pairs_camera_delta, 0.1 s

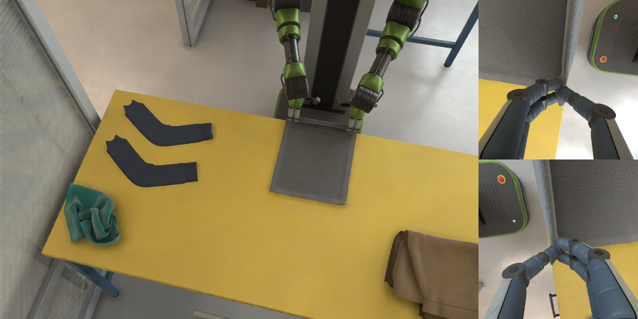R 210 -164 1755, 0 58 81, -24 79 -56, 0, tips 0 -7 145, 12 5 146, -12 5 146. L 425 -123 1723, 0 58 81, 23 -79 57, 0, tips 0 8 144, 12 -4 146, -12 -5 146. Base. Camera 2328, -3 -47 -88

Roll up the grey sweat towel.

R: position x=-3 y=+12 z=-1 rotation rx=+4.4 ry=+0.8 rz=-0.6 thumb thumb_x=+0 thumb_y=+31 thumb_z=-22 index index_x=+0 index_y=-26 index_z=-15 middle middle_x=+0 middle_y=-25 middle_z=-16 | L: position x=-2 y=+10 z=+0 rotation rx=+3.3 ry=+0.5 rz=-0.7 thumb thumb_x=+0 thumb_y=-31 thumb_z=-21 index index_x=+0 index_y=+25 index_z=-15 middle middle_x=+0 middle_y=+24 middle_z=-14 | base forward=+0 left=+0 turn_left=+0.0
